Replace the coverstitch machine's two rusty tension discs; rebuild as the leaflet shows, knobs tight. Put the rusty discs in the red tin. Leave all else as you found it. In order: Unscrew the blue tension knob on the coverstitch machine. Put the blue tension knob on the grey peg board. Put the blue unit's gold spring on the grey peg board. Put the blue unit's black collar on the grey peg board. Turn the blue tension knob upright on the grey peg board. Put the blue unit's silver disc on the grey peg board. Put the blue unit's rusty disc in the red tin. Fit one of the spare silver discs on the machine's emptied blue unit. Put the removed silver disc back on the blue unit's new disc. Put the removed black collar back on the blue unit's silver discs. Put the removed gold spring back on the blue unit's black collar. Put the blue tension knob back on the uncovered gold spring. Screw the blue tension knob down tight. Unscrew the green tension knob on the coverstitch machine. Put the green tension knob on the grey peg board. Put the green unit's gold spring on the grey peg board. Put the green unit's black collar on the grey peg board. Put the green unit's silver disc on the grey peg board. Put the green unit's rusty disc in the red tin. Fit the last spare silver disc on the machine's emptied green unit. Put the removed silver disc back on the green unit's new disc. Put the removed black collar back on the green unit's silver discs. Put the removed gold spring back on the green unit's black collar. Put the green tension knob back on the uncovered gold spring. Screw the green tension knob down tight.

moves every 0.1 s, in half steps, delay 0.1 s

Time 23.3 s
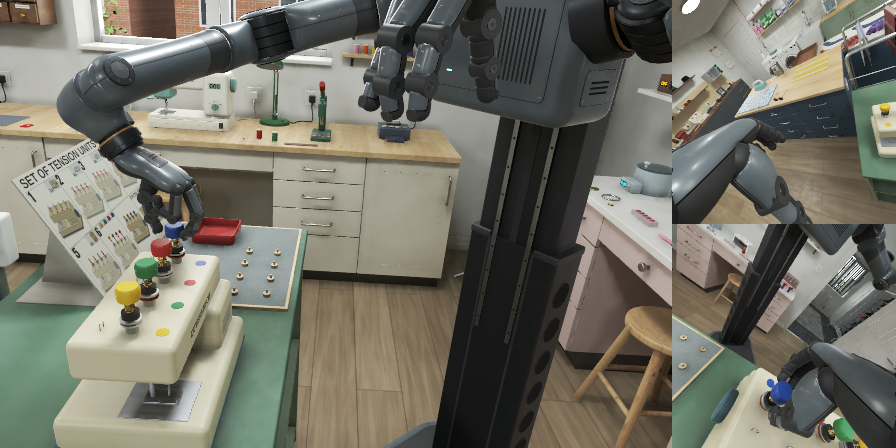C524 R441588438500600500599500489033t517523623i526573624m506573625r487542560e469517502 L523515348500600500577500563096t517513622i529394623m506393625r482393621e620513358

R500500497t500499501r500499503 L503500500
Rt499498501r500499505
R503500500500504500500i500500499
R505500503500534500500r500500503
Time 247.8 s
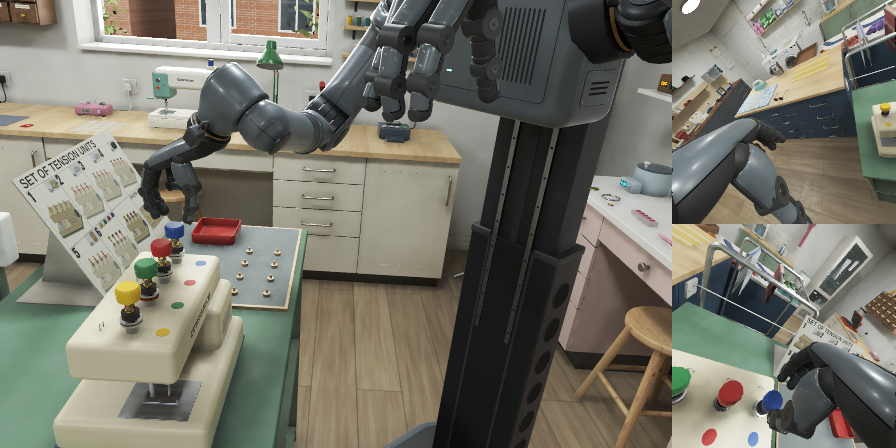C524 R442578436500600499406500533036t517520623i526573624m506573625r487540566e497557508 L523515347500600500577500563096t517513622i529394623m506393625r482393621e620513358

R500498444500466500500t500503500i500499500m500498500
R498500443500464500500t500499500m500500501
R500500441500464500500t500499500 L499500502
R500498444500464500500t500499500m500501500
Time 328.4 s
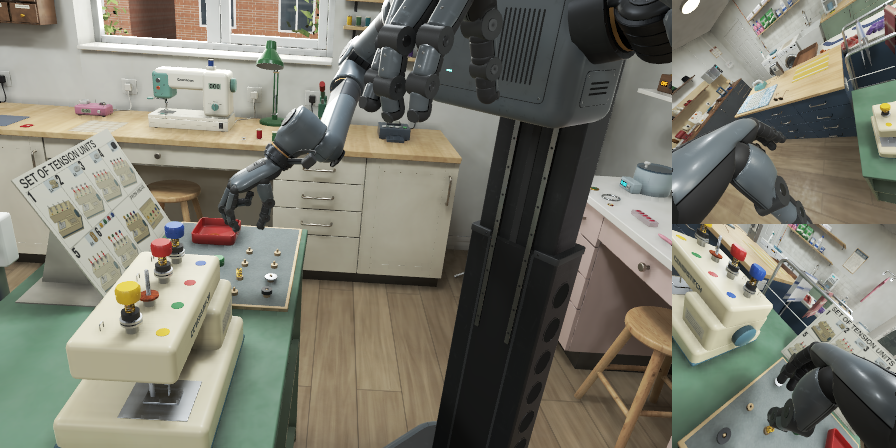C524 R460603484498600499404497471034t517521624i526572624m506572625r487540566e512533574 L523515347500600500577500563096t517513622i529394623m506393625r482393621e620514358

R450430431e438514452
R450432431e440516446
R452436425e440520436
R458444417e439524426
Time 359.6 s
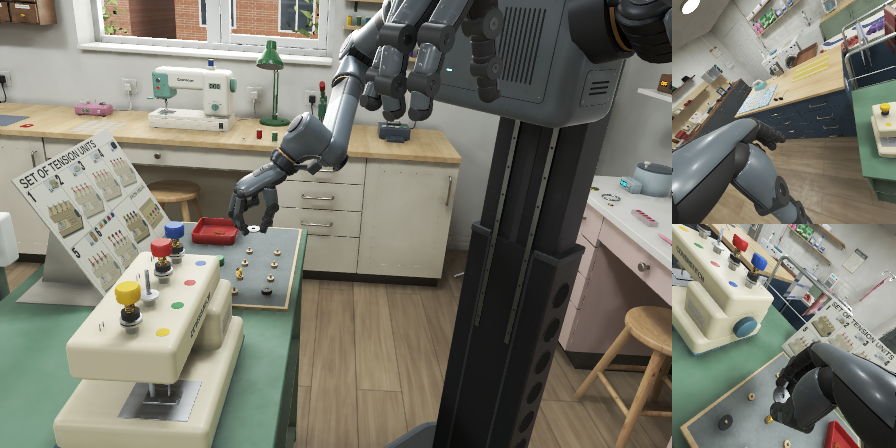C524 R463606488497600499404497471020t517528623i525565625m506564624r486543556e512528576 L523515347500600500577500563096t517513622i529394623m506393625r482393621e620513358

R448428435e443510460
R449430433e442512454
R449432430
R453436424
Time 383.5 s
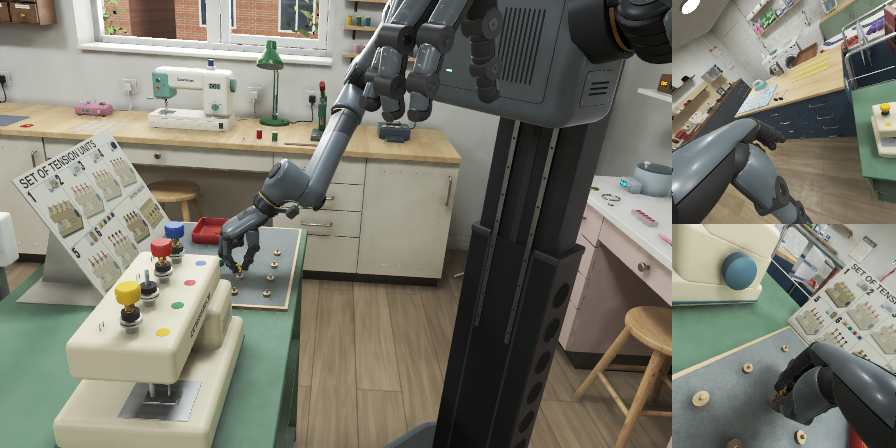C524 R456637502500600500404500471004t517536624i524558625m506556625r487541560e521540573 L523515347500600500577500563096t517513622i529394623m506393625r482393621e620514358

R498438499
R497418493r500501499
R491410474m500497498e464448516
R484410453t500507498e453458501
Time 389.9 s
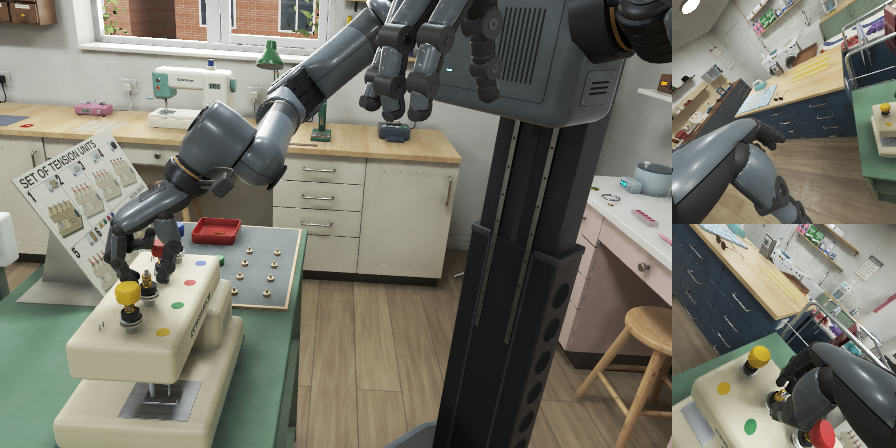C524 R442592405500600499404500471021t517528624i525566625m506566625r487540566e484544502 L523515347500600500577500563096t517513622i529394623m506393625r482393621e620513358

R500468500
R500444503
R500432510t500498500i500502500m500502500
R499444543t500492500i501507500m500508500
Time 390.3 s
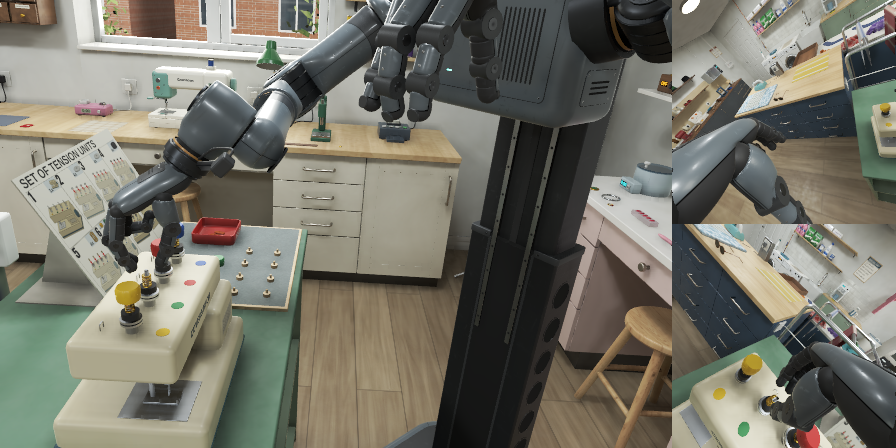C524 R442582406500600499404500471022t517528624i525566625m506566625r487540566e481541504 L523515347500600500577500563096t517513622i529394623m506393625r482393621e620513358

R499468582
R499490607
R497498613i500502500e502496606 L498498506
R497502613e508488608
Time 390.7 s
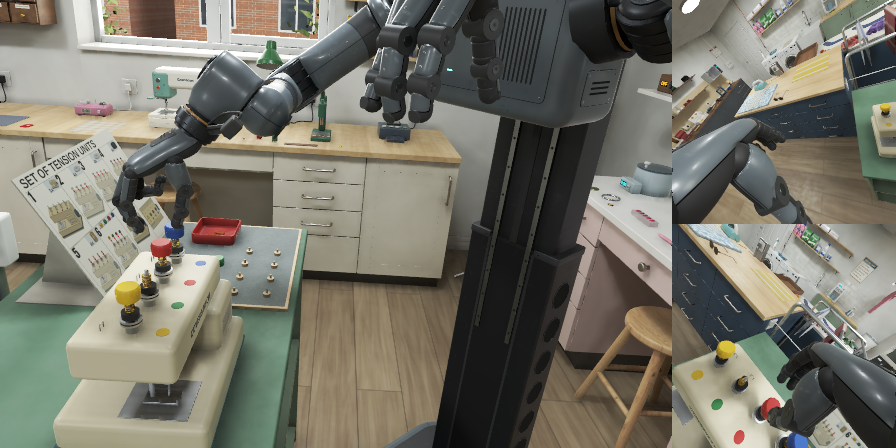C524 R441577429500600499404499471036t517520624i526573625m506574625r487540566e481541523 L523515348500600500578500563096t517513622i529394623m506393625r482393621e620514358

R499502609e514484605
R500506605e523480604 L502500497
R500512605e528474600
R499522607e535468597
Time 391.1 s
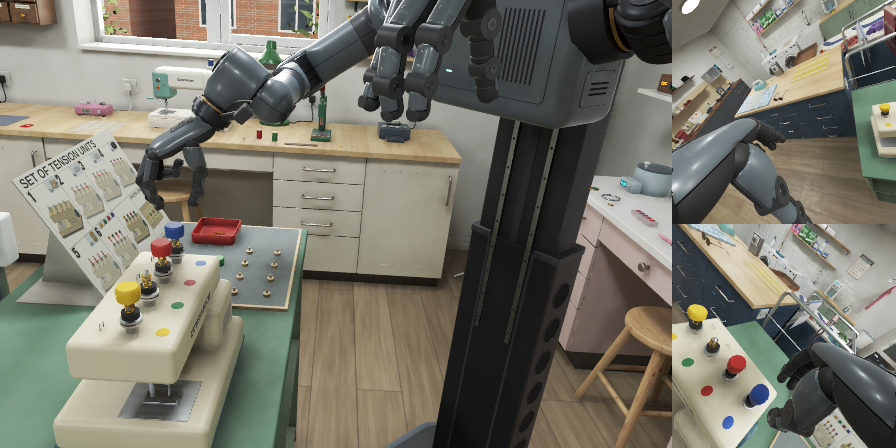C524 R441578449500600499404500471037t517520624i526573625m506574625r487540566e486537546 L523515347500600500578500563096t517513622i529394623m506393625r482393621e620514358

R500532605e539464591
R498540601
R497548595
R499556589
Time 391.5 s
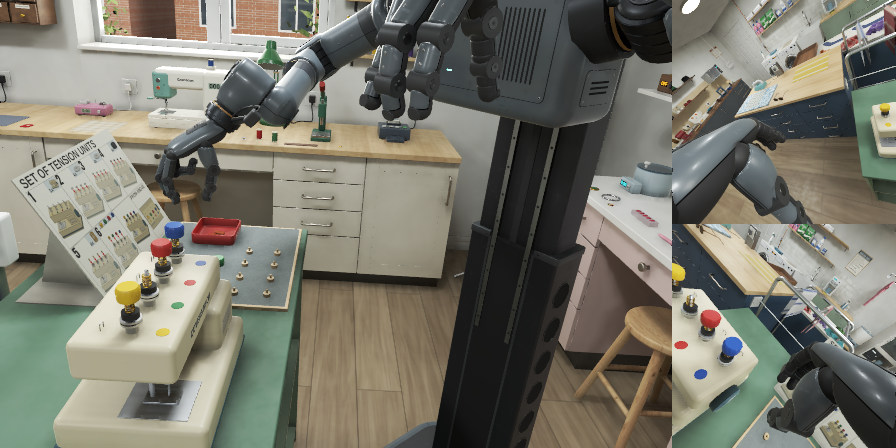C524 R441587471500600499404500471037t517520624i526573625m506574625r487540566e495529564 L523515348500600500578500563096t517513622i529394623m506393625r482393621e620513358

R500564588
R499566585
R499568585e536482535
R499570585e534486528
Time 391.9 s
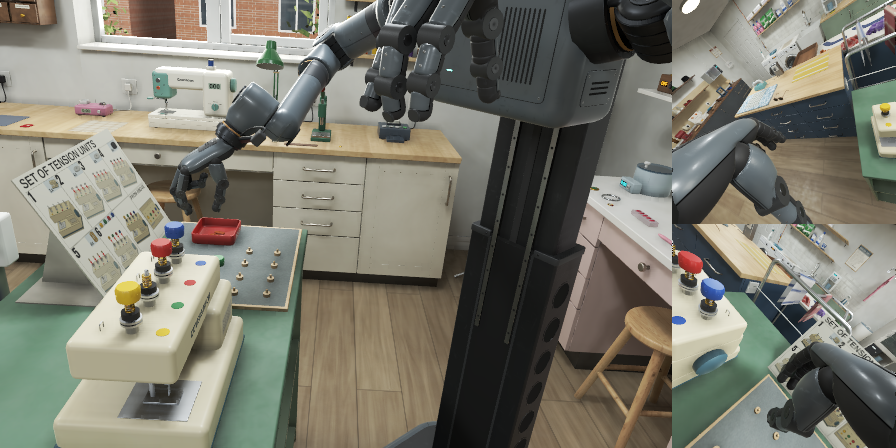C524 R441602491500600499404500471037t517520624i526573625m506574625r487540566e504524574 L523515347500600500577500563096t517513622i529394623m506393625r482393621e620514358

R499570585502500501500
R499568585
R499568582
R500570573
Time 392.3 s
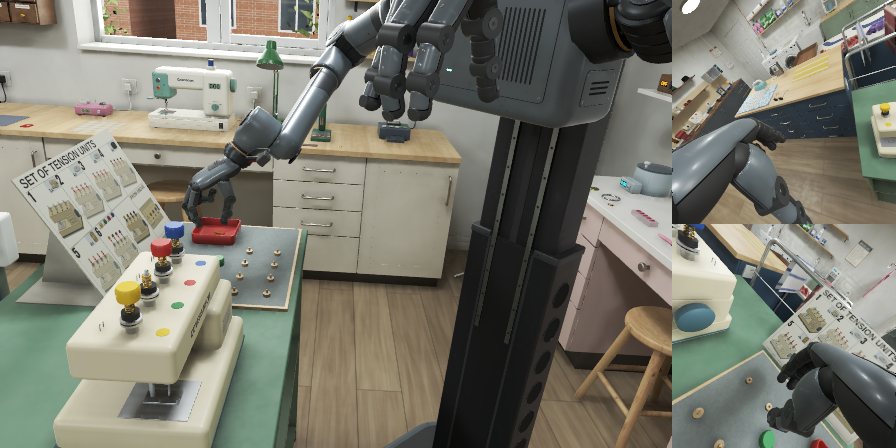C524 R441615507500600500404500471037t517520624i526573625m506574625r487540566e512524578 L523515347500600500577500563096t517513622i529394623m506393625r482393621e620513358

R499572560
R499570540
R501566523
R501554508
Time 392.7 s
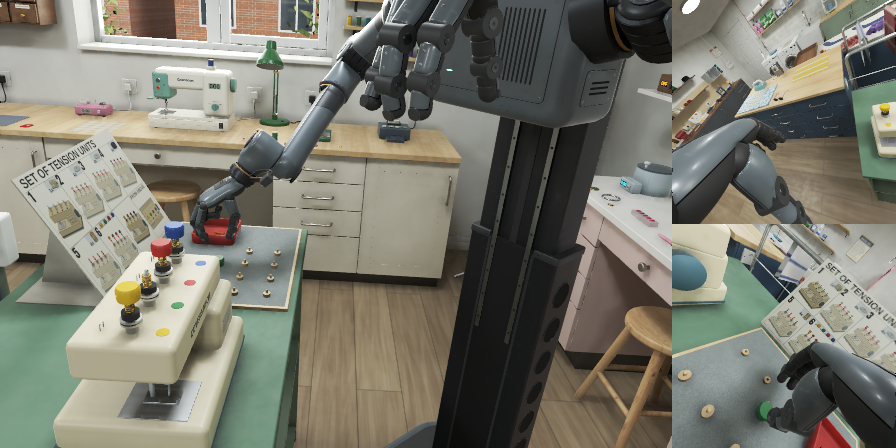C524 R441630516500600500404500471037t517520624i526573625m506574625r487540566e517533576 L523515348500600500577500563096t517513622i529394623m506393625r482393621e620513358

R500540503
R500520500
hold
R500500500
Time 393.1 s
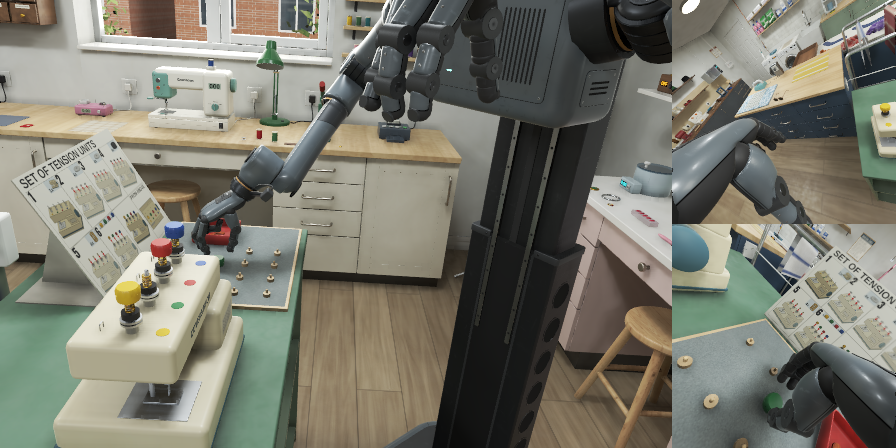C524 R441636517500600500404500471037t517520624i526573625m506574625r487540566e519537574 L523515347500600500577500563096t517513622i529394623m506393625r482393621e620513358

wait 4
R499508502
R498518503
R498528503
R499532502t500503500i500497500m500497500
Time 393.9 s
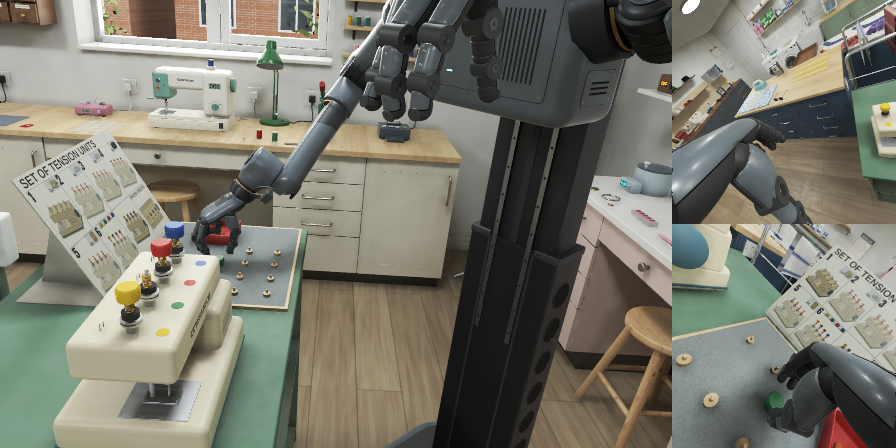C524 R440639517500600500404500471037t517520624i526573625m506574625r487540566e519540572 L523515347500600500577500563096t517513622i529394623m506393625r482393621e620513358

R502528501t500504499m500498499e496514488
R503520500t500510498i500495499m500496499r500500498e496508492
R500510500t500502500i500498500m500499500r500500501e499506494
Rt500504500i500497500m500497500r500500499e502504497
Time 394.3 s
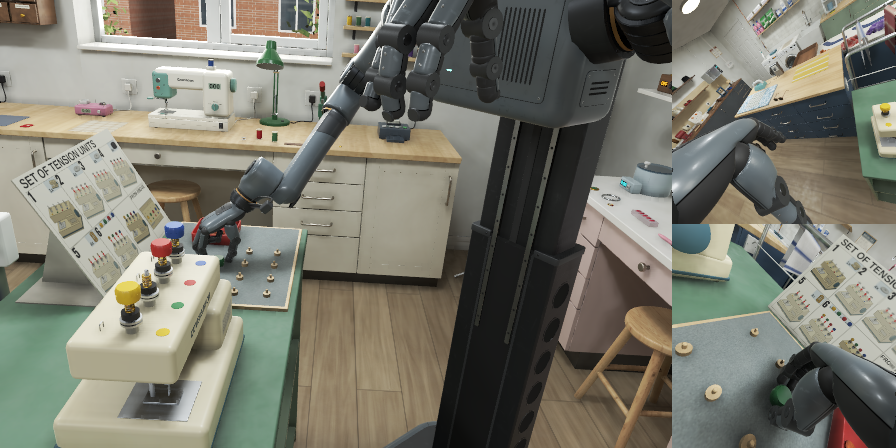C524 R441644517500600500404500471027t517526623i526569624m506571624r487540566e519542570 L523515347500600500577500563096t517513622i529394623m506393625r482393621e620513358

Rt500496501i500501500m500500501r500500501
Rt500500501i500498500m500498500
Rt500503500i500495500m500495500
Rt500505500i500495500
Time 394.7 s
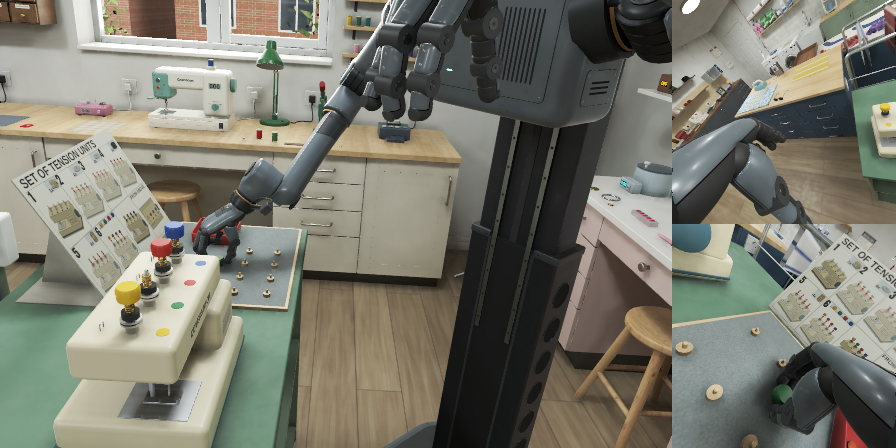C524 R440644517500600500404500471025t517526624i525566625m506568625r487540566e519542570 L523515347500600500577500563096t517513622i529394623m506393625r482393621e620513358

Rt500501500i500495500m500495500
Rt500505499i500499499m500499499
Rt501511497i500496498m500497498r500500498
Rt502518495i500494498m500494497r500500497
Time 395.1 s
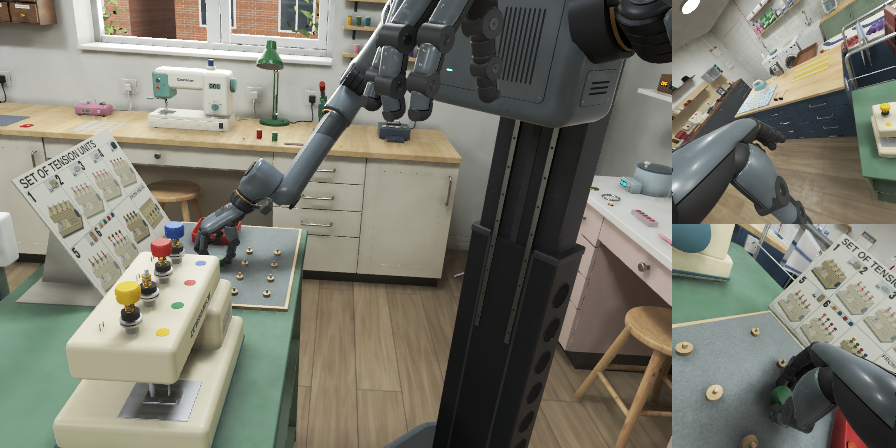C524 R440644517500600500404500471023t517526624i525566624m506567625r487540566e519542570 L523515347500600500577500563096t517513622i529394623m506393625r482393621e620513358

Ri499493498
Rt501515496m500493498r500500497
Ri499492498r500500497
hold
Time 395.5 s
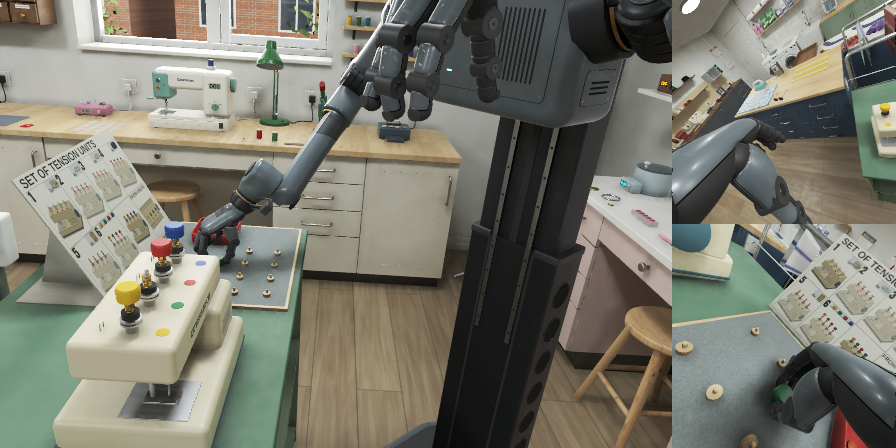C524 R440644517500600500404500471022t517528623i525566624m506567624r487540562e519542570 L523515347500600500577500563096t517513622i529394623m506393625r482393621e620513358

Rm500492497r500500497
hold
R500498500
R500486500t502515496r500501498
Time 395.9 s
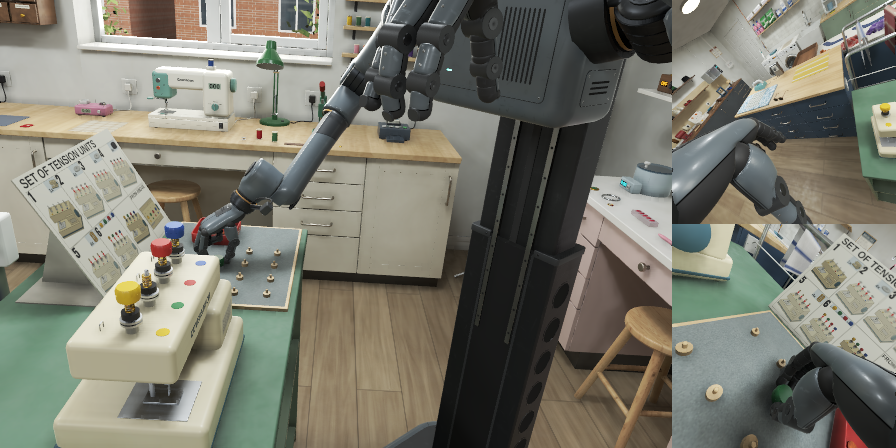C524 R440643517500600500404500471022t517528623i525565624m506567624r487540559e519542570 L523515347500600500577500563096t517513622i529394623m506393625r482393621e620513358

R499472502
R499458502
R500446500r500501499
R501426496
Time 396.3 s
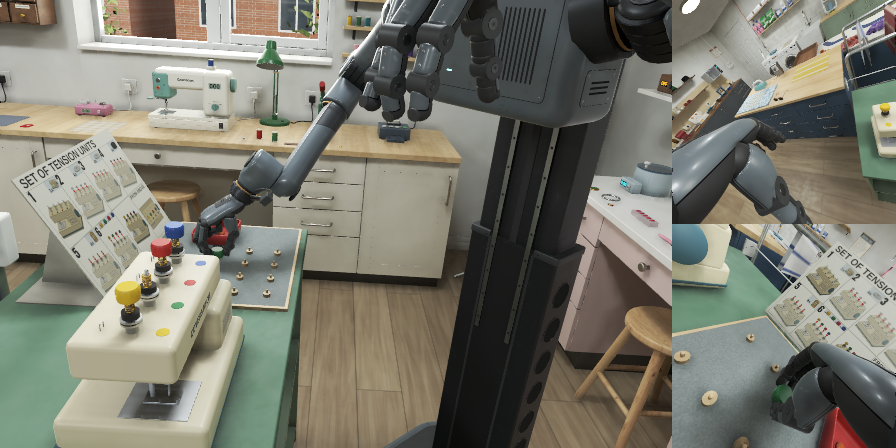C524 R440635517500600500404499471022t517528623i525565624m506567624r487541558e518536574 L523515347500600500577500563096t517513622i529394623m506393625r482393621e620513358

R501410488
R501408467
R502416441
R501422422e457466495
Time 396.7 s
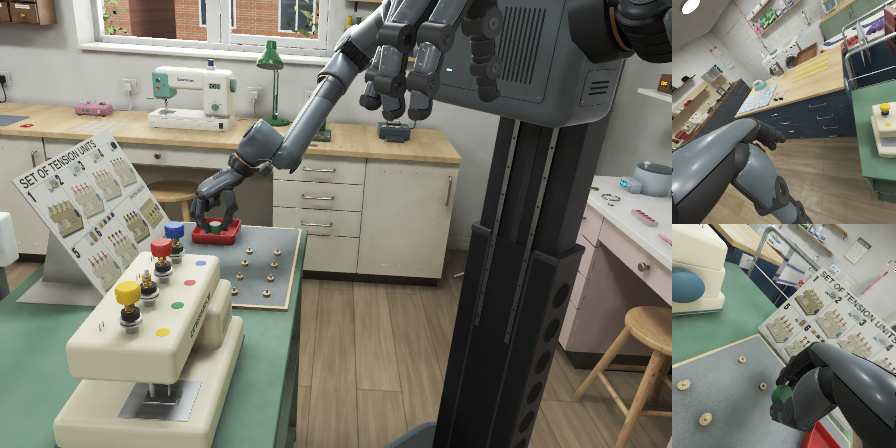C524 R441617511500600500404500471022t517528623i525565624m506567624r487542557e513524579 L523515348500600500577500563096t517513622i529394623m506393625r482393621e620513358

R501428415
R502434413
R502434413
R500432412
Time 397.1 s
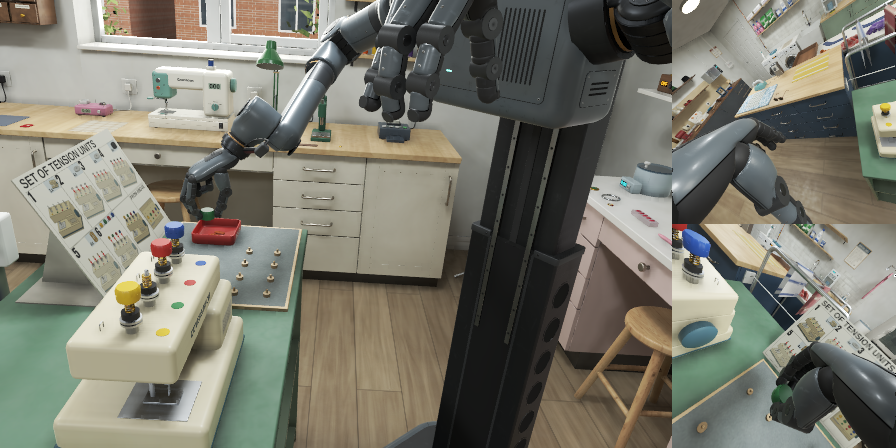C524 R441602492500600500404500471022t517528623i525565624m506567624r487542557e504522575 L523515347500600500577500563096t517513622i529394623m506393625r482393621e620514358

R502434413
R502434413
R502436409
R502442406498500499500e453528438
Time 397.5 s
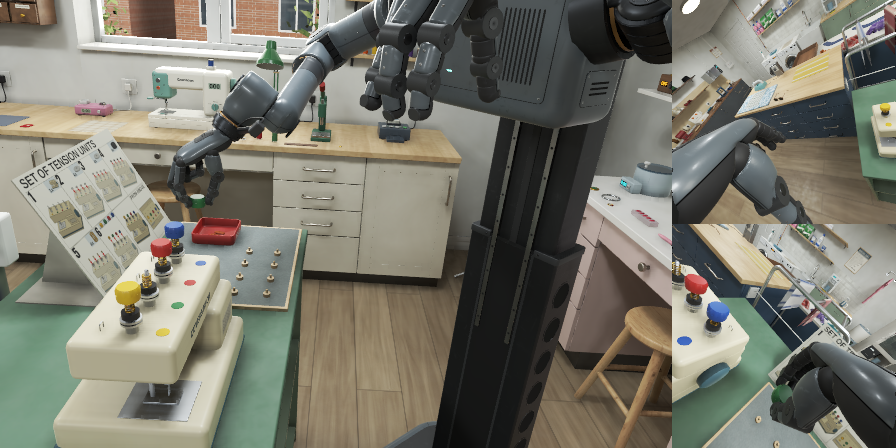C524 R441588474500600500404500471022t517528623i525565624m506567624r487542557e495527566 L523515347500600500577500563096t517513622i529394623m506393625r482393621e620513358

R503450402e453532428
R500460398
R502470396
R501478393
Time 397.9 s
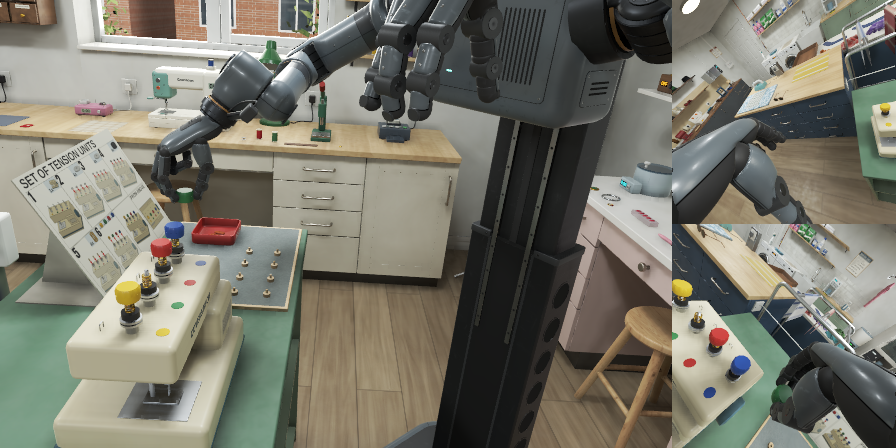C524 R441579452500600500404500471022t517528623i525565624m506567624r487542557e486535548 L523515347500600500577500563096t517513622i529394623m506393625r482393621e620513358

R502486392
R503494390
R503498390
R502498392e486504395
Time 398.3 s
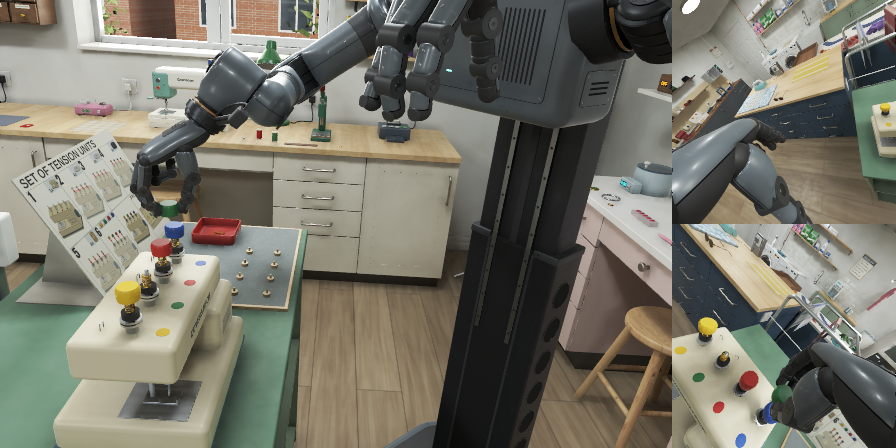C524 R442577428500600500404500471022t517528623i525565624m506567624r487542557e481540525 L523515347500600500577500563096t517513622i529394623m506393625r482393621e620513358

R503500395e490496398
R503510405e499496407
R502522421
R502530452
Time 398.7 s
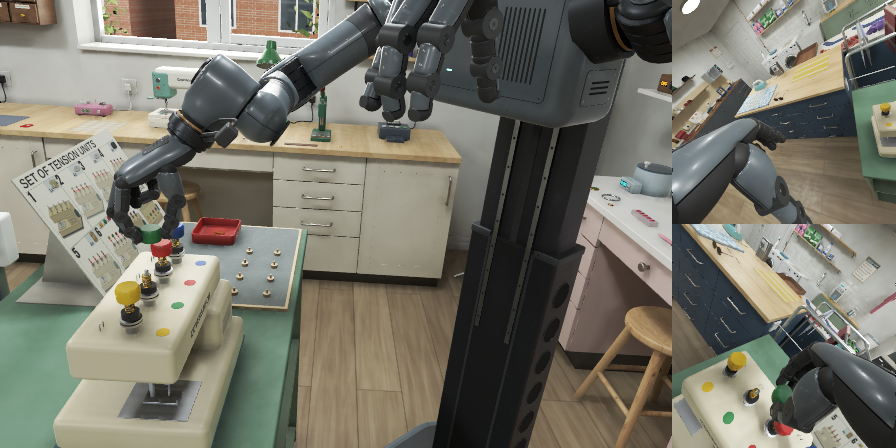C524 R442579408500600500404500471022t517528623i525565624m506567624r487542557e480539505 L523515347500600500577500563096t517513622i529394623m506393625r482393621e620513358

R501532481
R497522500 L498498503
hold
hold
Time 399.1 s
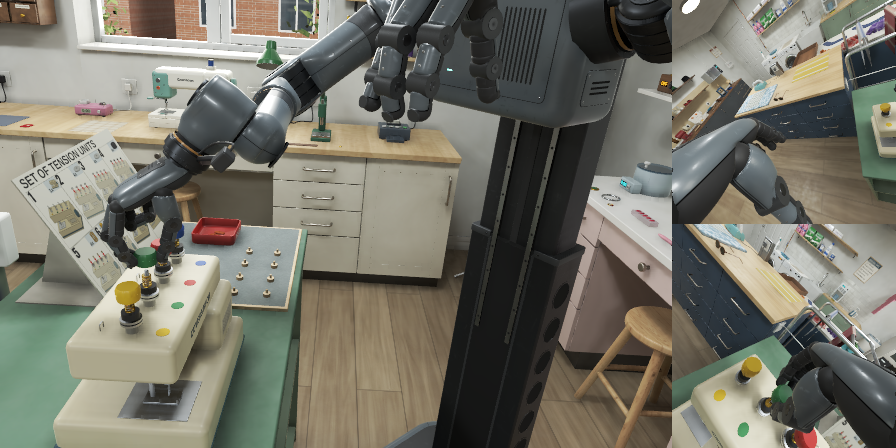C524 R442584405500600500404500471022t517528623i525565624m506567624r487542557e481540503 L523515347500600500577500563096t517513622i529394623m506393625r482393621e620513358

R501500498 L503500500
hold
hold
hold
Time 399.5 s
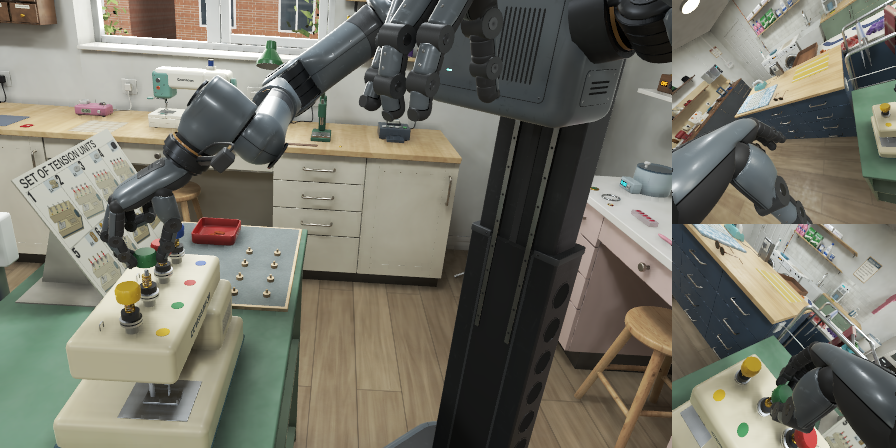C524 R442584405500600500404500471022t517528623i525565624m506567624r487542557e481541503 L523515347500600500578500563096t517513622i529394623m506393625r482393621e620513358

hold
hold
L500500500
hold
hold
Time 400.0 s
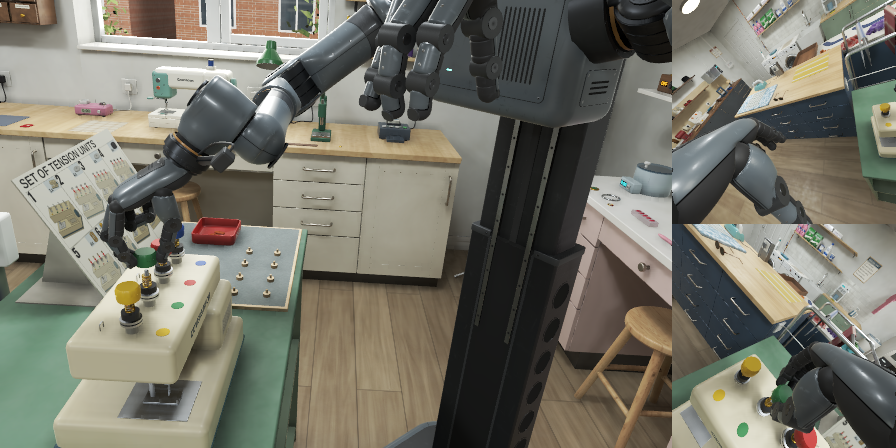C524 R442584405500600499404500471022t517528623i525565624m506567624r487542557e481541503 L523515347500600500577500563096t517513622i529394623m506393625r482393621e620513358

R503508500
R503514500
R500516500
R497514500
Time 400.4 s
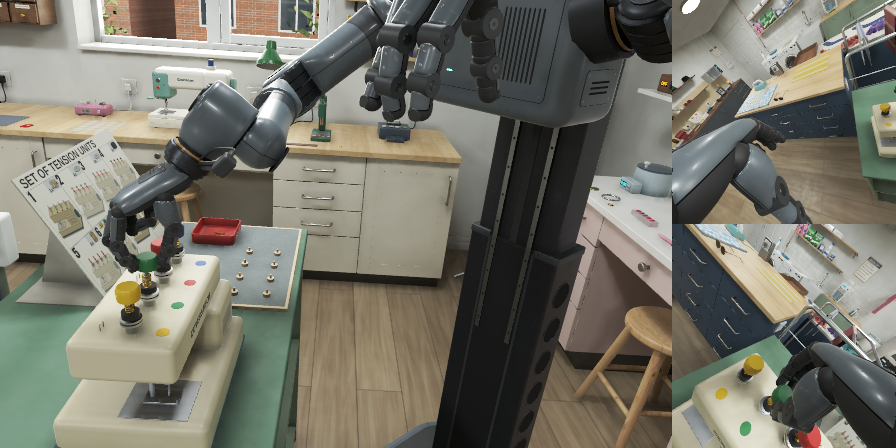C524 R442586405500600500404500471022t517528623i525565624m506567624r487542557e482541503 L523515347500600500577500563096t517513622i529394623m506393625r482393621e620513358

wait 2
R502502501
hold
R502500501500504500500
R500502500501526498500
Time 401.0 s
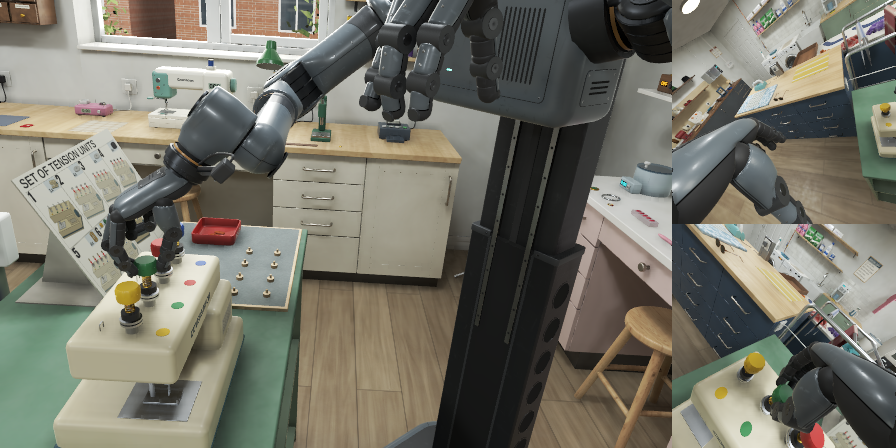C524 R442587405500600499404500471021t517528623i525565624m506567624r487542557e482542502 L523515347500600500577500563096t517513622i529394623m506393625r482393621e620513358

R499502502501552498500
R499502502500570500500e521502434
R499502502500580500500
R498502503500586500500 L499500502
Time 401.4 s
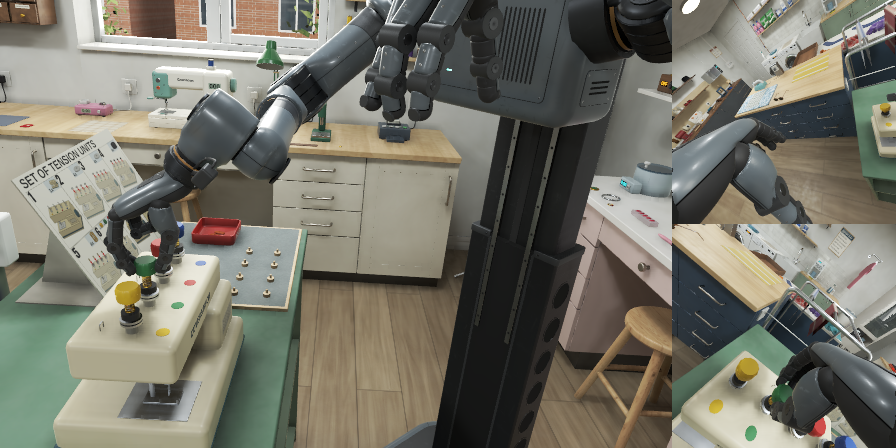C524 R442587405500600499401500510021t517528623i525565624m506567624r487542557e487542490 L523515347500600500577500563096t517513622i529394623m506393625r482393621e620513358

R497502505503584500500t501511497i500494498m500494498r500501499
R498502506503576500500t500504499i500498499m500498499r500500499
R501502506502560501500t499500500i500501500m500501500r500499500
R501502506500536500500t500499500i500502500m500502500r500499501
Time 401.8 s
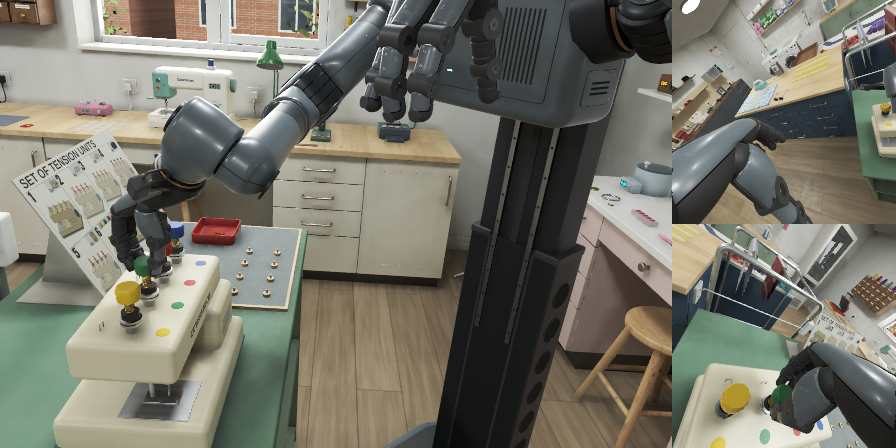C524 R441587405500600500423501563022t517527623i525566624m506567624r486542556e494537473 L523515347500600500577500563096t517513622i529394623m506393625r482393621e620513358

R501502506500508500500t500498500i500502500m500502500 L499498504
R499496504500468500500t500498500i500502500m500503500e480516540
R499496502500432500500t500496500i500505500m500504500r500500501
R499496502499408502500t499496500r500499505
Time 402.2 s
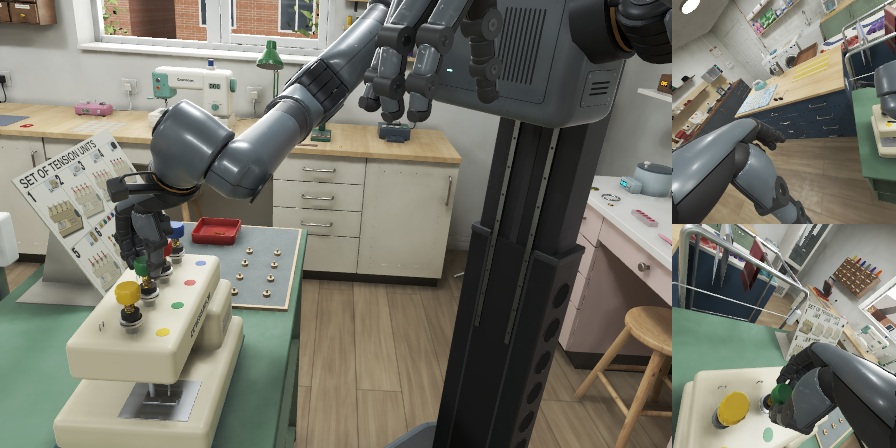C524 R441587406500600500419500558028t517524624i525568624m506570624r487542557e491540479 L523515347500600500577500563096t517513622i529394623m506393625r482393621e620514358

R501498498499394502500t500496500r500499505e456520608 L502498501
R504498498500388500500t500498500r500499506
R504498498500388500500r500500505
R504498498498388499500e462478596
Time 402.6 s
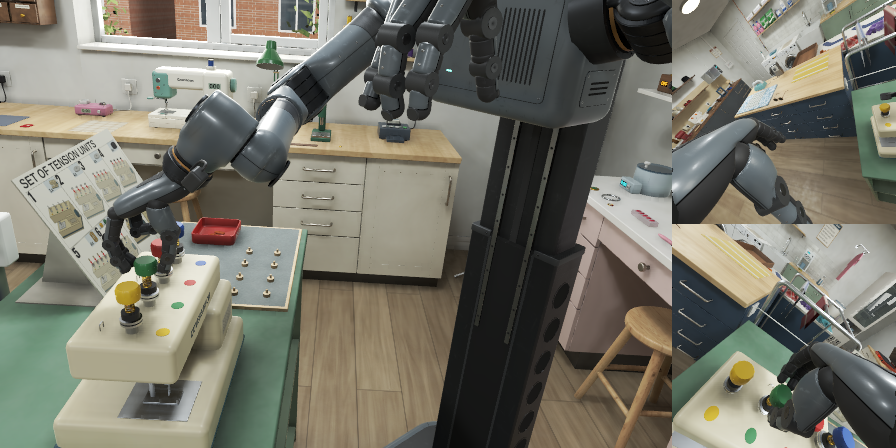C524 R441587406500600501401500486035t517521624i526572624m506572624r487540564e482542501 L523515348500600500578500563096t517513622i529394623m506393625r482393621e620514358

R503498500497386500500r500500502
R502498501497386500500
R502496501498390499500
R500494500498398499500
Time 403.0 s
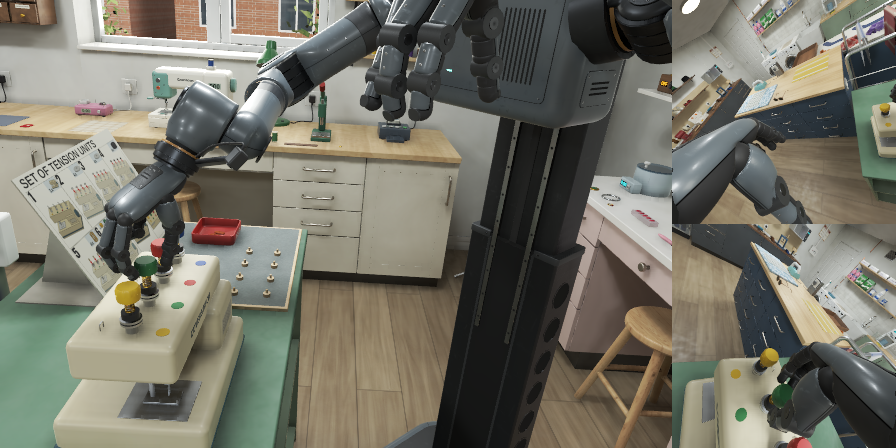C524 R442587406500600501443501418035t517520624i526572624m506572624r487540566e475533514 L523515348500600500578500563096t517513622i529394623m506393625r482393621e620514358

R500496500497406500500
R498496499497410500500
R498496499500412500500
R501496498498412499500t500503500i500499500m500498500
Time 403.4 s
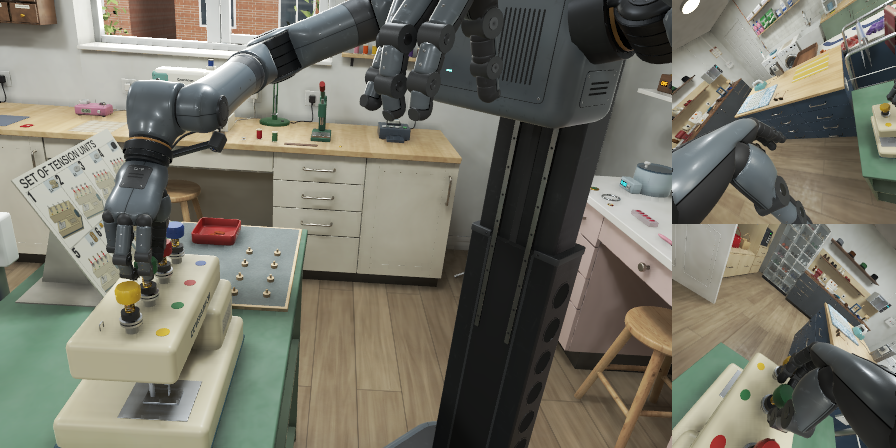C524 R442587406499600501510501400035t517520624i526572624m506572624r487540566e471524509 L523515347500600500577500563096t517513622i529394623m506393625r482393621e620513358

R501496498498416499500t500505500i500496500m500496500
R503496500500424497500
R503496500500452497500t500504500i500497500m500496500
Rt500504500i500497500m500496500
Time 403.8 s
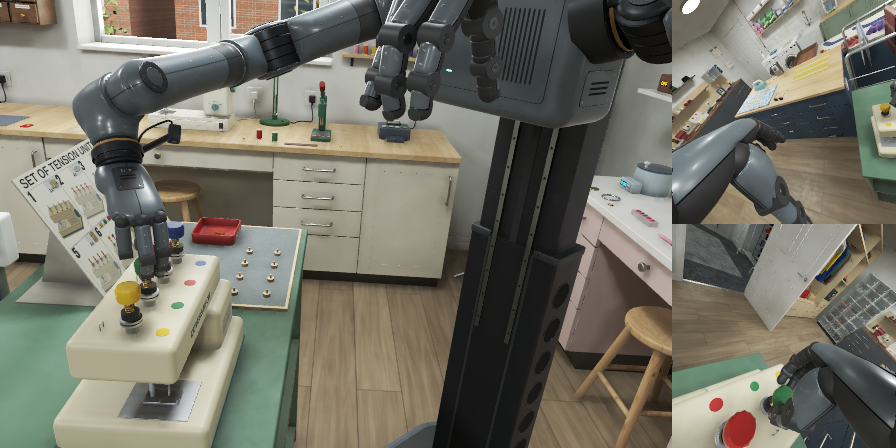C524 R443587406500600500562500422028t517524624i526569624m506569624r487540566e472522495 L523515347500600500577500563096t517513622i529394623m506393625r482393621e620513358

Rt500499500i500497501m500496501
Ri500497501m500496501
Ri500496500m500501500
Ri499493500
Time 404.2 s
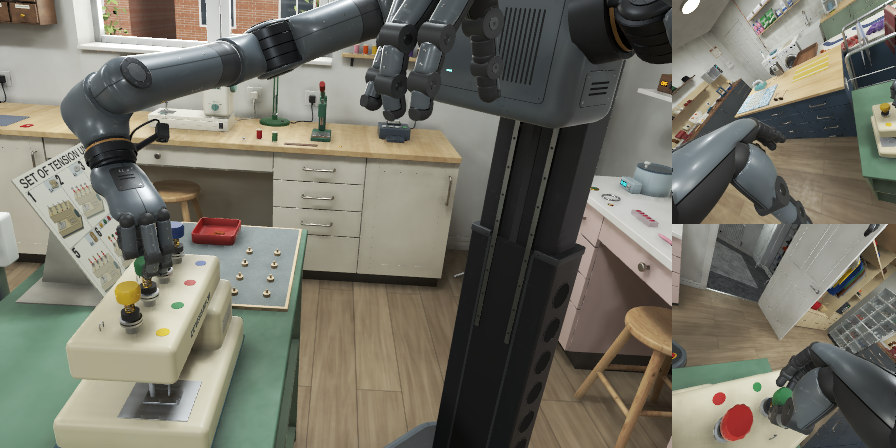C524 R443587406501600499565499424026t517523624i525565625m506566625r487540566e472522494 L523515348500600500577500563096t517513622i529394623m506393625r482393621e620513358

R498500499
R497500500i499494500 L500500500
R497500500t500505500i500498499m500498500
Rt500510498i500496498m500496499r500500498
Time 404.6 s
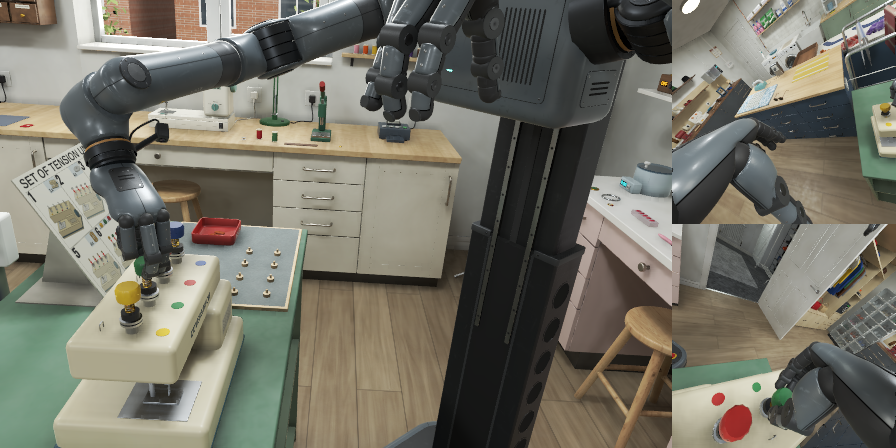C524 R443587406501600500565499424025t517523624i525561626m506567625r487540566e473522494 L523515347500600500577500563096t517513622i529394623m506393625r482393621e620513358

Rt500514497i500494497m500494498r500500497
Rt500514496i499492497m500494498
R498500499500518500500t501515496i499490497m500493497r500500497
R498498496502550501500r500500497
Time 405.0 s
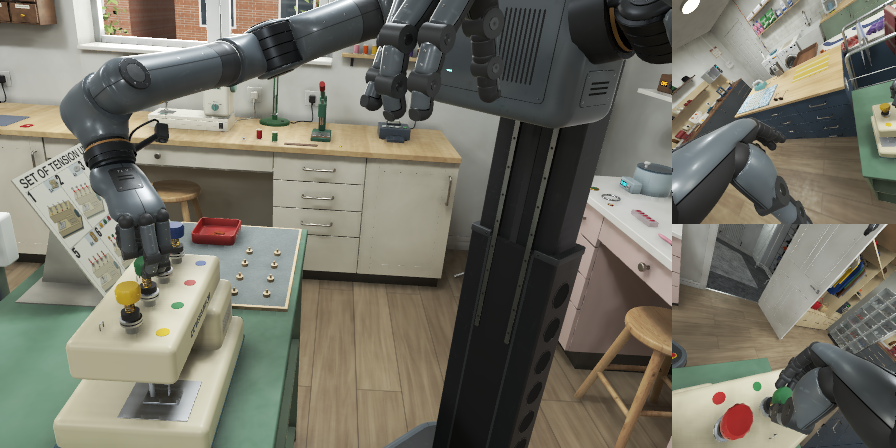C524 R442587406501600500563499423021t517526623i525562625m506566624r487540564e472522496 L523515347500600500577500563096t517513622i529394623m506393625r482393621e620513358

R498498496500576503500i499491497
R498498496499586502500m500494498r500500497
R498498496497588500500e507526563
R496498495497592498500e525554544
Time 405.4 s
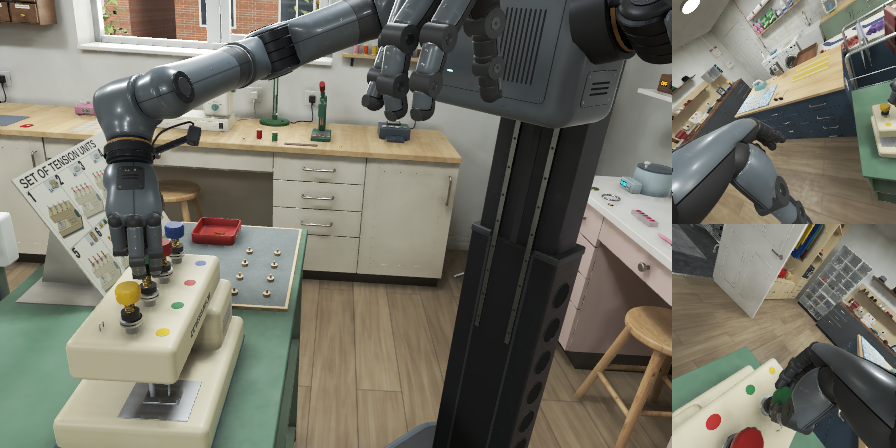C524 R443587406500600502514502401021t517526623i525561625m506566624r487540560e472526510 L523515347500600500577500563096t517513622i529394623m506393625r482393621e620513358

R496498495496596499500r500501498
R494498498497602500500 L497500500
R492498497499606502500
R491498499500612500500t500514496r500501499
